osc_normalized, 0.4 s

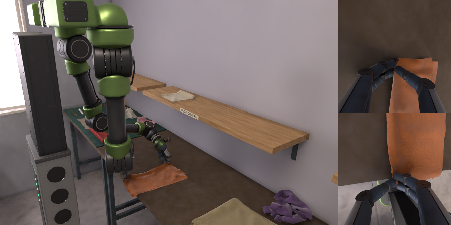R 252 141 805, 21 -24 -95, 0 -97 24, 0, tips 0 -6 143, 12 6 146, -12 10 145. L 531 143 806, 26 -33 -91, 0 -94 34, 0, tips 0 9 143, 12 -6 145, -12 -8 145. Base. Camera -238 -1025 1607, 52 79 -33, 83 -55 0

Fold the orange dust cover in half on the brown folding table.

[-0.002, 0.022, 0.021, 0.056, -0.002, 0.000, 0.53, 0.000, -0.105, 0.014, 0.000, 0.115, 0.011, 0.000, 0.078, 0.014, 0.002, 0.023, 0.018, 0.000, 0.000, 0.000, 0.52, 0.000, 0.107, 0.017, 0.000, -0.111, 0.008, 0.000, -0.084, 0.008, 0.000, 0.000, 0.000]
